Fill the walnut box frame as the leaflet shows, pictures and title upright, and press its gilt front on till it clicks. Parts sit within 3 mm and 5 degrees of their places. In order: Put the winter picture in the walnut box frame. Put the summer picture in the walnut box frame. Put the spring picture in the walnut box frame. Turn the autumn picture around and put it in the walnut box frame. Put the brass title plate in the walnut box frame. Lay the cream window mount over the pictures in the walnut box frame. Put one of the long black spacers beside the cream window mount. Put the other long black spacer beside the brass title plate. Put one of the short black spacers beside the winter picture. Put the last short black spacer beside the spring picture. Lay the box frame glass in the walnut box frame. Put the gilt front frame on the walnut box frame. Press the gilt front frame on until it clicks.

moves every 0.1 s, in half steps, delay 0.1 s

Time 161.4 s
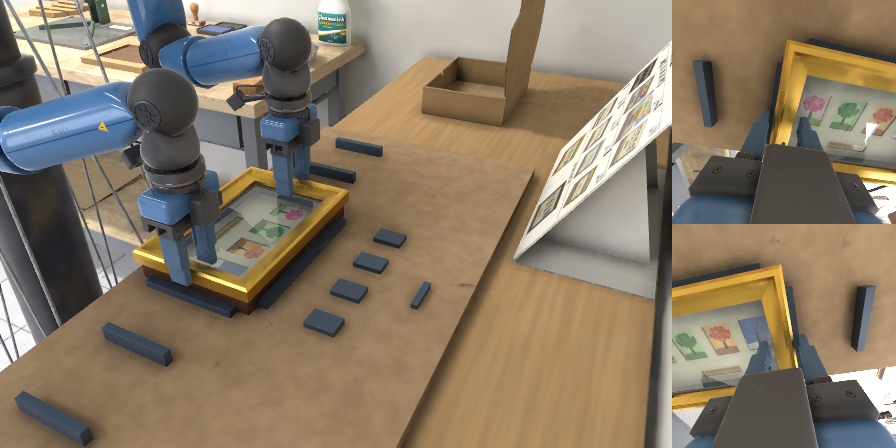C533 R453614395500600500454500411041e377571413 L482614451499600500454500411041e424571503

hold
hold
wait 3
R500498500 L500496500
R500494500 L500492500
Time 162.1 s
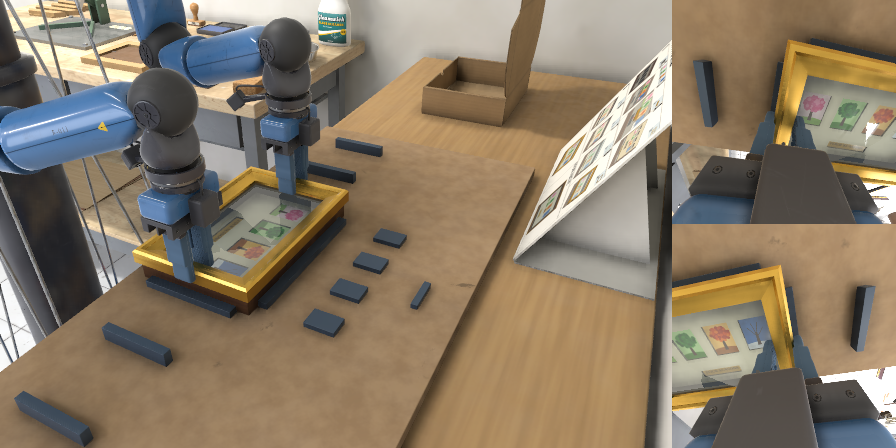C533 R453614394500600500454500411027e377571413 L482614451499600500454500411027e424571503

R500488500 L500486500
R498484500 L500484500
R498486500 L500486500
R500490500 L500490500
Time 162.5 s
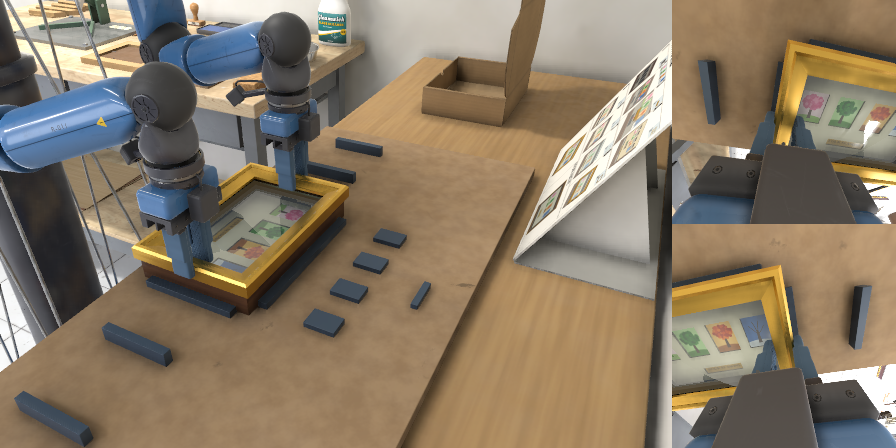C533 R453612394500600500454500411027e377571413 L482612451499600500453500411027e425570503

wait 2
L500498500
hold
L500498500498500500500
hold
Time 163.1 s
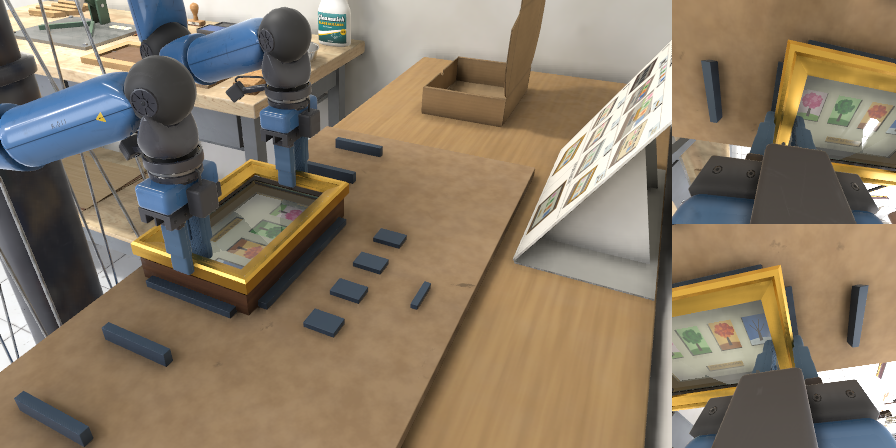C533 R453610394500600500454500411027e378570413 L482610451499600500453500412027e425570502

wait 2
R498502500 L498500500
R498504500 L498504500
R498508500 L498506500
R500510500 L500508500
R500510500 L500510498
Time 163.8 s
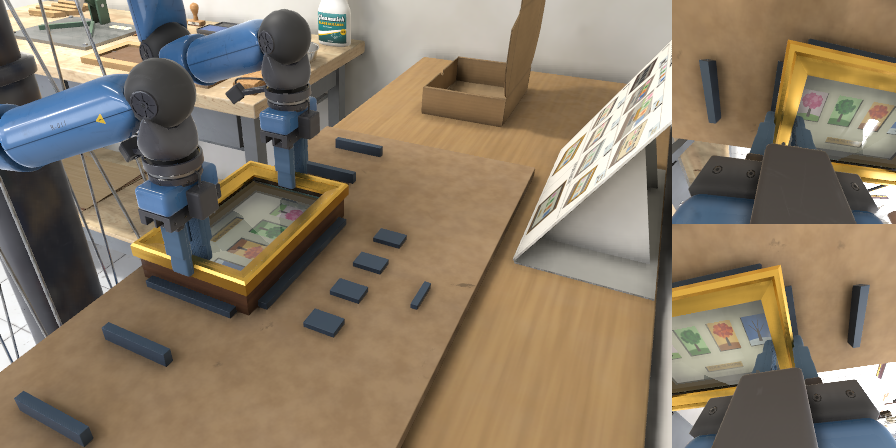C533 R453611395500600500454500411027e377571413 L482611451499600500454500411027e424570503

R500508500 L500508498
R500508500 L500506500
L500504500
R498502500
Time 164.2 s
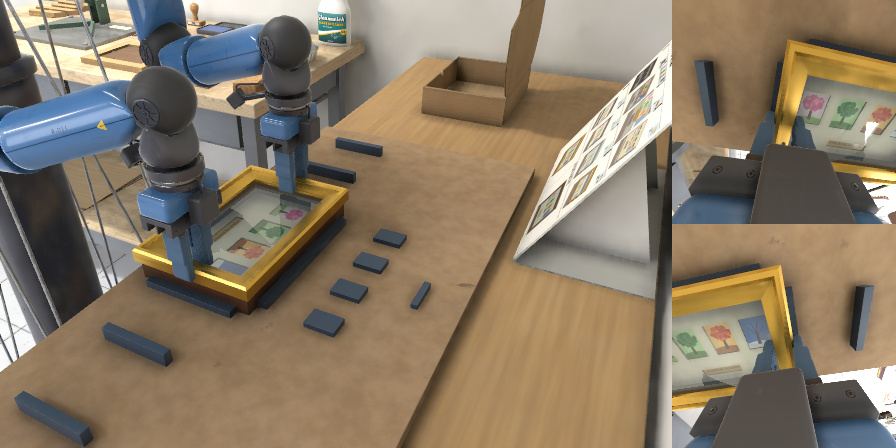C533 R453613394500600500454500411027e377571413 L482613451499600500453500411027e424571503

hold
hold
R500500500 L500500500
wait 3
R500502500
R500504500 L500502500
R500506500 L500504500
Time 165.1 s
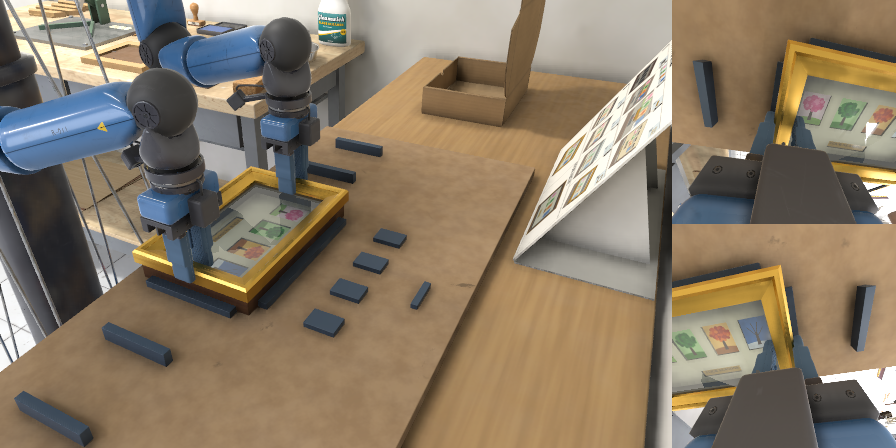C533 R453614394500600500454500411027e377571413 L482614451499600500453500412027e424571503

R500512500 L500508500
R500516500 L500512500
R500518500 L500516500
R500518500 L500516500
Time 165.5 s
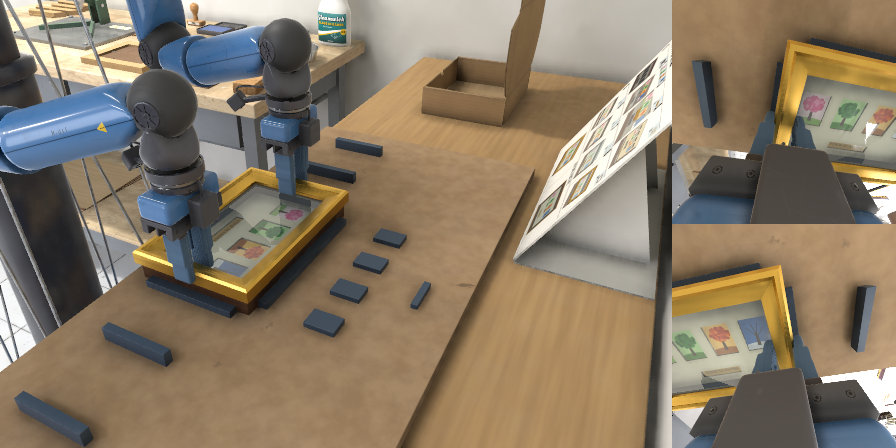C533 R453614394500600500454500411027e377570413 L482614451499600500453499411027e424570503

R500520500
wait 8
R500518500 L500514500
R500514500 L500510500
R500508500 L500506500
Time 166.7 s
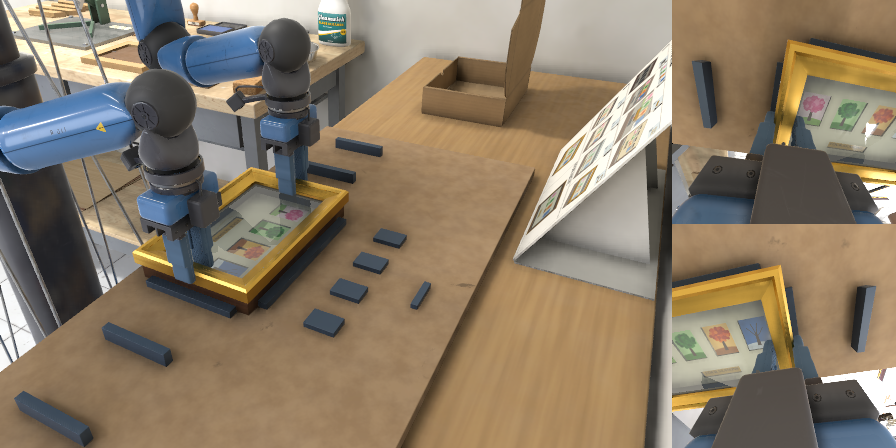C533 R453614394501600499454500411027e377571413 L482614451500600499453499412027e424571503

R500504500 L500500500
R498500500 L500496500
R498498500
L500494500
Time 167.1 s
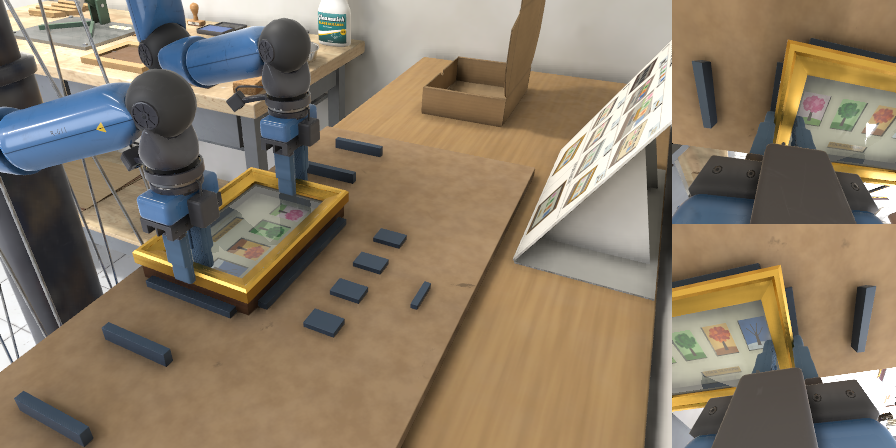C533 R453614394501600499454500411027e376571413 L482614451500600499453499412027e424571503

hold
R498498500
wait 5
L498498500
R498500500500498500517 L498500500500500500517
hold
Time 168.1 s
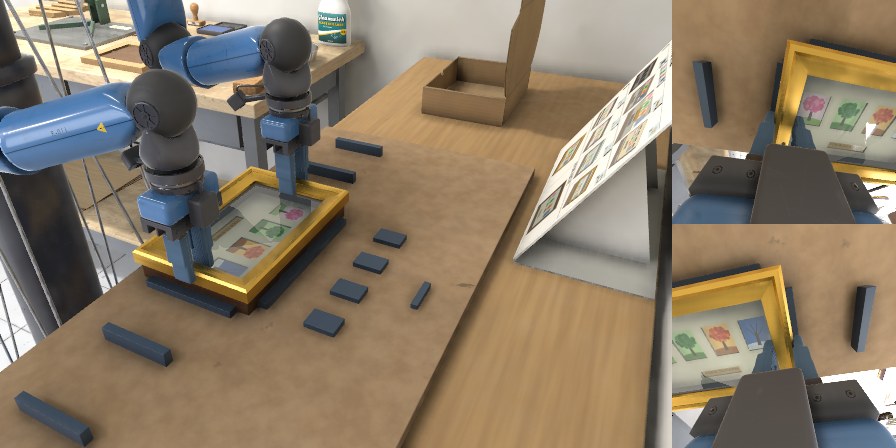C533 R453614394500600500453500411027e377571413 L482614451499600500453499412027e424571503

hold
hold
hold
hold
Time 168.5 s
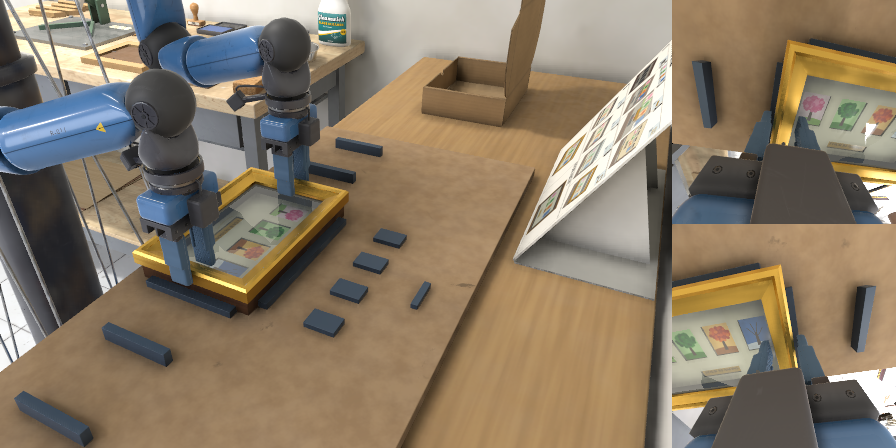C533 R453614394500600500454500411044e376571413 L482614451500600499453499412043e424571503

R500498500
R500488502 L500490500
R500476500 L500476500
R499470496 L501470504500500498500
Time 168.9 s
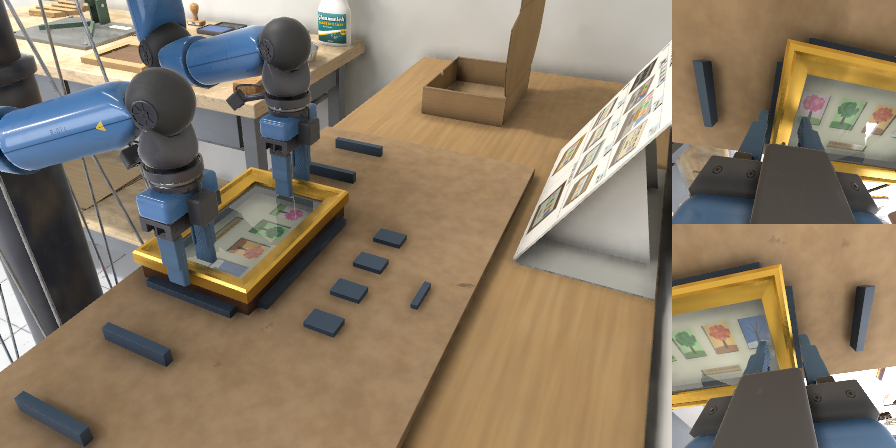C533 R453613395500600500454500411044e377571413 L482613451499600500453499412044e424571503

R496468491498500498500 L505468511499500496500
R483466471494500491500 L515466532496500491500
R470462449492500483500 L526464554493500485500
R460454429489500478500 L535456574489500478500
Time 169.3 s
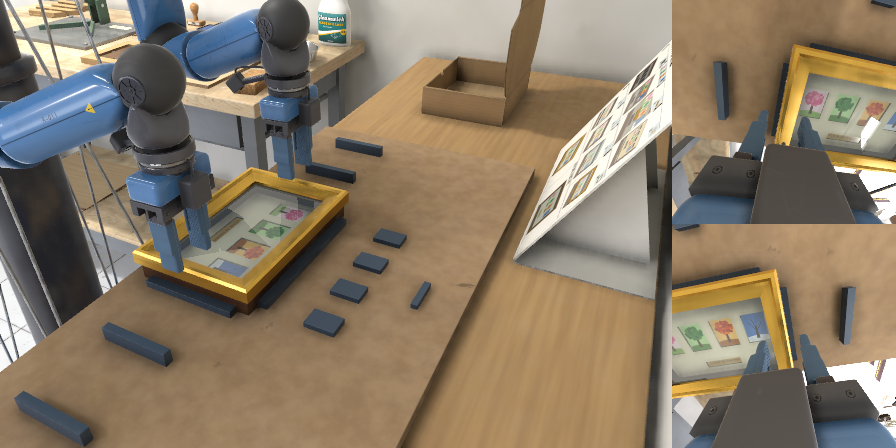C533 R451606391503600498454499411044e376571413 L484606454503600498453500412044e423571504

R456448420486500474500 L539450586486500474500
R459452425487500476500 L538452580489498476500
R466462438490500482500 L533462565491498479500
R481478461494502489500 L521478538495500487500
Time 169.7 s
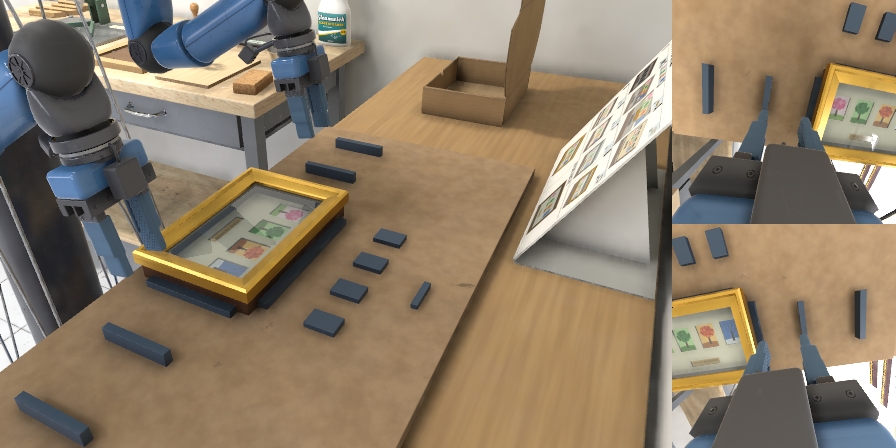C533 R442595375521597489454500411044e366572416 L492596471520597488454499411044e416572511

R492492483 L510492516
R499498494498500498500 L505496503
hold
L500500500
